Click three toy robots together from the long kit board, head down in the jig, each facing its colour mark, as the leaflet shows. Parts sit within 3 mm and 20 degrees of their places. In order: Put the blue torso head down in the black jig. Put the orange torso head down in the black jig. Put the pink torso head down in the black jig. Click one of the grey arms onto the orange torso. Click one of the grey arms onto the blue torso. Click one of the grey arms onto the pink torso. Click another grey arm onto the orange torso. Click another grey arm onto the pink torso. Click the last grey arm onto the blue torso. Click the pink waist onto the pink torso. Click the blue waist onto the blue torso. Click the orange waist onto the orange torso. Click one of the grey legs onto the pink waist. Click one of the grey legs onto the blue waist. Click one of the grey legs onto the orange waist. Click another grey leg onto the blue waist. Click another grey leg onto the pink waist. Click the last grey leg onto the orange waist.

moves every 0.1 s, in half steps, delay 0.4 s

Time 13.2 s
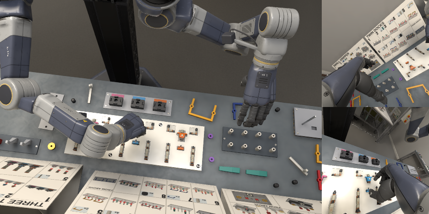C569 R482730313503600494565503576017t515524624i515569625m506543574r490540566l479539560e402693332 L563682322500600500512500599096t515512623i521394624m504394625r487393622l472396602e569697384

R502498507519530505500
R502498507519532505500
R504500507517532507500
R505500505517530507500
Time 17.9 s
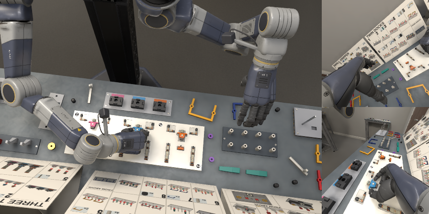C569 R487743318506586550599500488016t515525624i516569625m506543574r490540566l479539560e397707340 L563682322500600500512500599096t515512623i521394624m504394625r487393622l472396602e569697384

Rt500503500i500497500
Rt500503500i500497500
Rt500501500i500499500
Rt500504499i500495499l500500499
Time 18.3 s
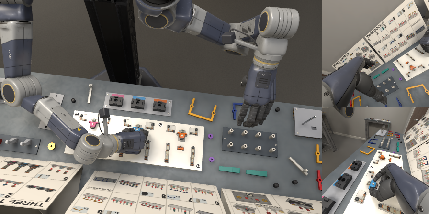C569 R487743318506586550599500488010t515529624i516566625m506543574r490540566l479539560e397707340 L563682322500600500512500599096t515512623i521394624m504394625r487393622l472396602e569697384

Rt501510497i501489497m500500497r500500497l500500497
R499496504t501516495i502484495l501500497
R499494504m500500497r500500497
R498488501t501516495i502484495m500500497r500500497l501501497
R498482501m500500497
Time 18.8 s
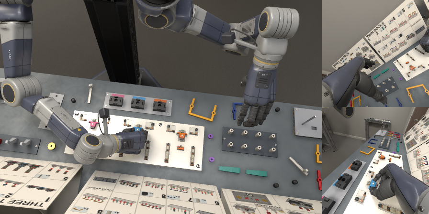C569 R487743318506586550599500488007t515531624i516564625m506543574r490540566l479539560e397707340 L563682322500600500512500599096t515512623i521394624m504394625r487393622l472396602e569697384

R498476501m500500497r500500497
R499474504m500500497r500500497l500500498
R499478502
R499482502m500500497r500501497l500500498
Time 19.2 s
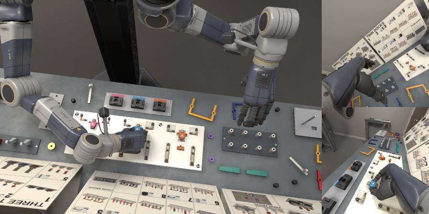C569 R487741318506586550599500488005t515532624i515562625m506543570r490540562l479540556e396707340 L563682322500600500512500599096t515512623i521394624m504394625r487393622l472396602e569697384

R498488501
R497494503
Rm500501498r499501499l500501499
hold
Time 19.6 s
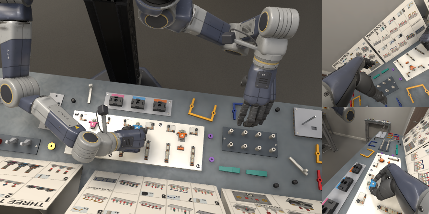C569 R487737318506586550599500488006t515532624i515562625m506543566r491540559l479540553e396705339 L563682322500600500512500599096t515512623i521394624m504394625r487393622l472396602e569697384

hold
R492492512496496493500m500501499r500501499l500501499
R485484525490494485500
R479478531483494479500
R476478533479492473500
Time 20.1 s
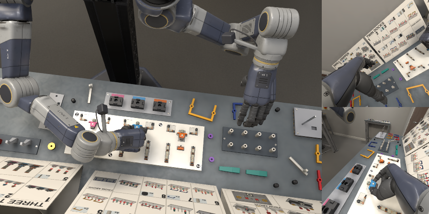C569 R487736318506586550599500488006t515532624i515562625m506544564r490542557l478541552e396705339 L563682322500600500512500599096t515512623i521394624m504394625r487393622l472396602e569697384

R480480526479494471500
R485484516480496469500
R490490505479500471500
R494494500479504471500
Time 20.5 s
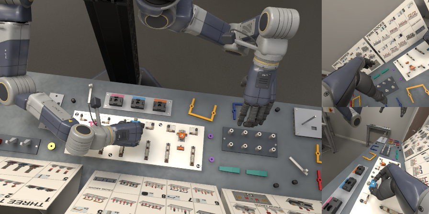C569 R484733322513589544599490492006t515532624i515562625m506545563r490542556l478542551e390709342 L563682322500600500512500599096t515512623i521394624m504394625r487393622l472396602e569697384

R497496497479506473500
R498496493476508474500e501534554
R499496496476510474500
R500498500476510476500
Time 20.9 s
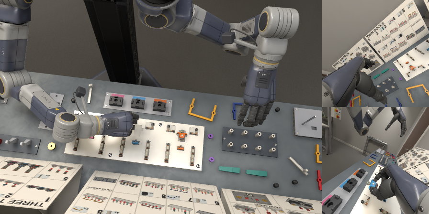C569 R482730325532590530594467498006t515532624i515562625m506545563r490542556l478542551e383718352 L563682322500600500512500599096t515512623i521394624m504394625r487393622l472396602e569697384

R498496506473512480500
R499492512470512481500
R499490518470512483500
R500490523470512483500
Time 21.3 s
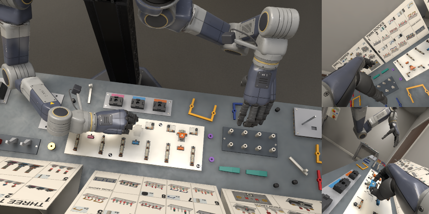C569 R482729323551585511586448500006t515532624i515562625m506545563r490542556l478542551e383725365 L563682322500600500512500599096t515512623i521394624m504394625r487393622l472396602e568697384

R501486525470512483500
R502484528470510483500
R504482528470510483500
R509480527470508481500
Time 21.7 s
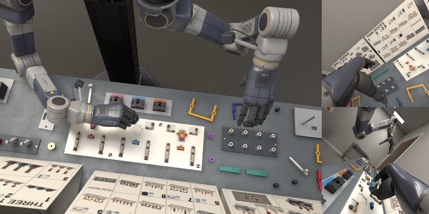C569 R483727324563577488577437505006t515532624i515562625m506545563r490542556l478542551e385732381 L563682322500600500512500599096t515512623i521394624m504394625r487393622l472396602e568697384

R517480521471506479500
R525480513473504478500
R538482496476498474500
R550488479479492473500
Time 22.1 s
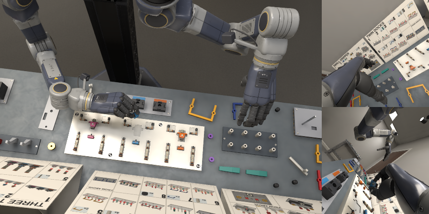C569 R484723328570562466569430515006t515532624i515562625m506545563r490542556l478542551e395736401 L563682322500600500512500599096t515512623i521394624m504394625r487393622l472396602e568697384

R558502458487488480500e435496357
R564512443497488489500e463480344
R560514444505496504500
R547518459510504517500
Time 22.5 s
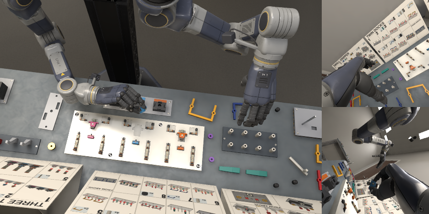C569 R491718330579541454557423528006t515532624i515562625m506545563r490542556l478542551e398735407 L563682322500600500512500599096t515512623i521394624m504394625r487393622l472396602e568697384

R525520484511510526500
R505518505508516529500
R493508510504516522500
R493502510502510513500
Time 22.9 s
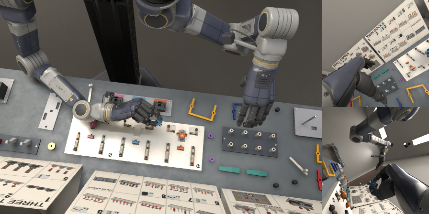C569 R504720319584534458549420534006t515532624i515562625m506545563r490542556l478542551e390732378 L563682321500600500512500599096t515512623i521394624m504394625r487393622l472396602e568697384

R499498512502504509500e464450429
R506494516500502506500e464408392
R497502512500504508500e471368367
R488506507500506508500e488378397
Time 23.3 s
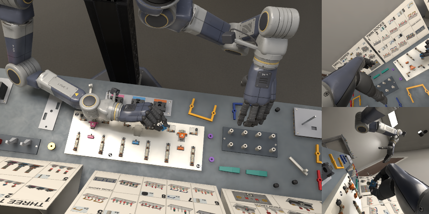C569 R507725318572551453566429524006t515532624i515562625m506545563r490542556l478542551e384727367 L563682322500600500512500599096t515512623i521394624m504394625r487393622l472396602e569697384

R488506505500506508500e502418440
R492502512501506511500e514428452
R490504522499510518500
R485506529499514527500
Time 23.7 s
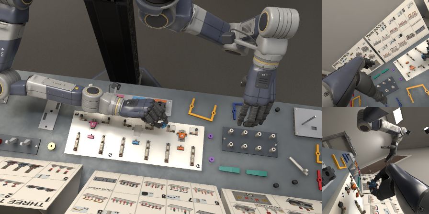C569 R507725320567556451571433522006t515532624i515562625m506545563r490542556l478542551e376708345 L563682322500600500512500599096t515512623i521394624m504394625r487393622l472396602e569697384

R482508534497516532500
R479508538495518534500
R478508540493516533500
R478506540493514533500e577436491
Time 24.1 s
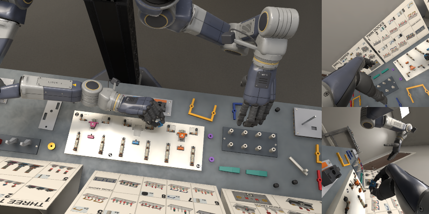C569 R504726322559562448578440517006t515532624i515562625m506545563r490542556l478542551e379688332 L563682322500600500512500599096t515512623i521394624m504394625r487393622l472396602e569697384

R478506541492514535500e582442496
R478506541492514535500e582458505 Le500498500
R478506541490512535500e578470510
R480504542491512533500e575480513
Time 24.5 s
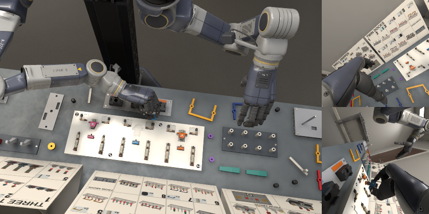C569 R499729329535571439592461508006t515532624i515562625m506545563r490542556l478542551e393668325 L563682322500600500512500599096t515512623i521394624m504394625r487393622l472396602e569697384

R479504544489510532500e576486518
R477506543489508532500e574494523
R482504534490508528500e564494523
R486504527493506523500
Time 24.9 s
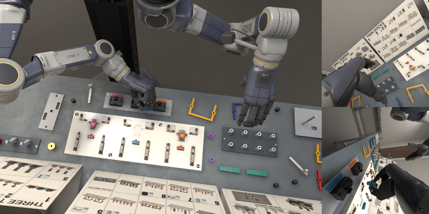C569 R494730337510573432599487501006t515532624i515562625m506545563r490542556l478542551e410658325 L563682322500600500512500599096t515512623i521394624m504394625r487393622l472396602e569697384

R491516516497504512500
R496528507
R499526502500500500500
R499518502
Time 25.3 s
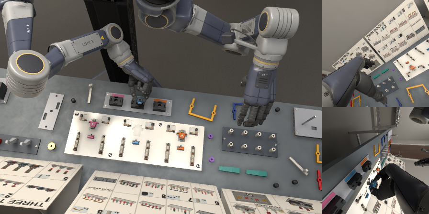C569 R488731345489567426599510494006t515532624i515562625m506545563r490542556l478542551e425656329 L563682322500600500512500599096t515512623i521394624m504394625r487393622l472396602e569697384

R499510504
R499504502
hold
R498500501
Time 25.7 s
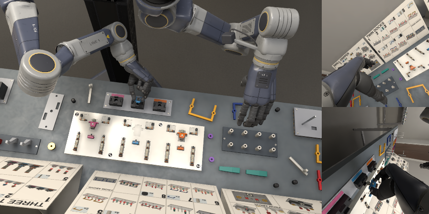C569 R487736347484565426598516493006t515532624i515562625m506545563r490542556l478542551e429660331 L563682322500600500512500599096t515512623i521394624m504394625r487393622l472396602e569697384

hold
hold
hold
R495502503
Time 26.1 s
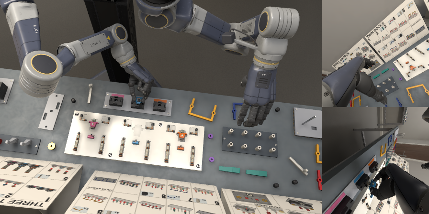C569 R487737347484565426598516493006t515532624i515562625m506545563r490542556l478542551e430661331 L563682322500600500512500599096t515512623i521394624m504394625r487393622l472396602e569697384

R493506504499500498500
R495508505
R497506503
hold
R500500500
R501500498
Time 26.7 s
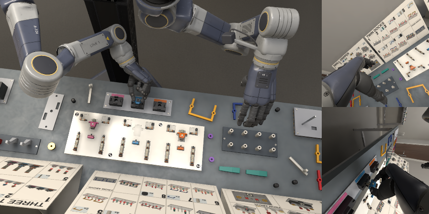C569 R487738347485565425599515493006t515532624i515562625m506545563r490542556l478542551e429662331 L563682322500600500512500599096t515512623i521394624m504394625r487393622l472396602e569697384

R501500496
R500500500495500496500
R496502505488502490500
R493504509483502487500e527516514
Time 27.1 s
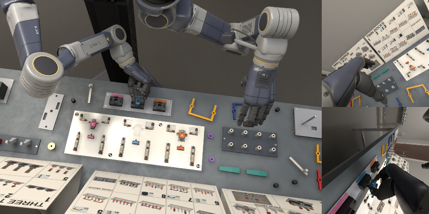C569 R487739347485565425599515493006t515532624i515562625m506545563r490542556l478542551e430662331 L563682322500600500512500599096t515512623i521394624m504394625r487393622l472396602e569697384

R493504510480502484500
R493502510480502484500
R493502509483500487500
hold
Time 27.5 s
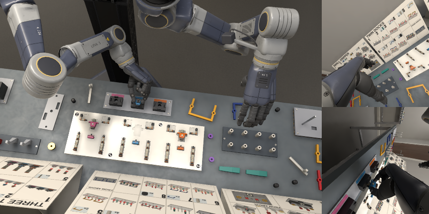C569 R487740347487561422599510491006t515532624i515562625m506545563r490542556l478542551e431664332 L563682322500600500512500599096t515512623i521394624m504394625r487393622l472396602e569697384

R497500503
hold
hold
hold
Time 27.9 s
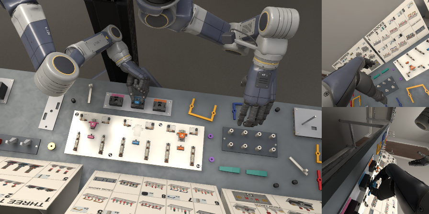C569 R486740348493551415599498490006t515532624i515562625m506545563r490542556l478542551e437669335 L563682322500600500512500599096t515512623i521394624m504394625r487393622l472396602e569697384

R499504502
R498506501
R498508501
R498506501
R499504502
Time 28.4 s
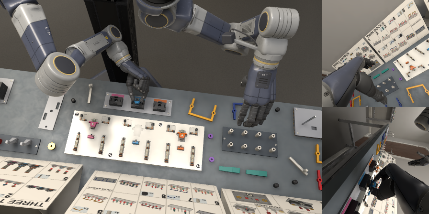C569 R486740348492551414599498490006t515532624i515562625m506545563r490542556l478542551e437669335 L563682322500600500512500599096t515512623i521394624m504394625r487393622l472396602e569697384

R499502502
hold
R497500503
hold
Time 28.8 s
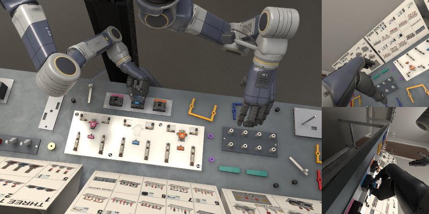C569 R486742348492551414599498490006t515532624i515562625m506545563r490542556l478542551e437671336 L563682322500600500512500599096t515512623i521394624m504394625r487393622l472396602e569697384

hold
Rt501512497i502488496
Rt500504499i500496499
Rt500499500i500501500
Rt500498500i500502500
Rt500497500i500503500
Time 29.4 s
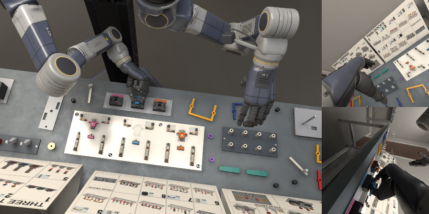C569 R486742348492551414599498490006t515532624i515562625m506545563r490542556l478542551e437671336 L563682322500600500512500599096t515512623i521394624m504394625r487393622l472396602e569697384

Rt500496500i500504500
Rt500495500i500505500m500499505r500500503l501498502
Ri500503500m500499504r500499503l500499503
Rm500500506r500498507l501498506
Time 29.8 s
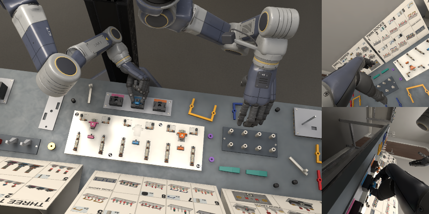C569 R486742348492551414599498490009t515531624i515564626m506545563r490542556l478542551e437671336 L563682322500600500512500599096t515512623i521394624m504394625r487393622l472396602e569697384

Rm500500503r500500504l500499504
Rr500499503
Rm500500502r500500502l500500502
Rm500500502
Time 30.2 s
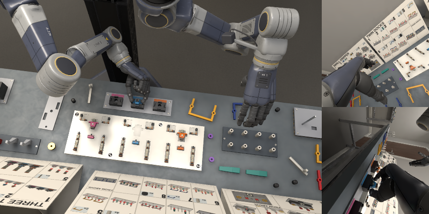C569 R486742348492551414599498490016t514526624i515569626m506544566r490542558l478541553e437671336 L563682322500600500512500599096t515512623i521394624m504394625r487393622l472396602e569697384

Rt501499500m500500502r500500502
Rm500500502r500500502l500500502
R499498502m500500502
R498496506m500500502r500500502
R499488512m500500502
R500482521m500500502
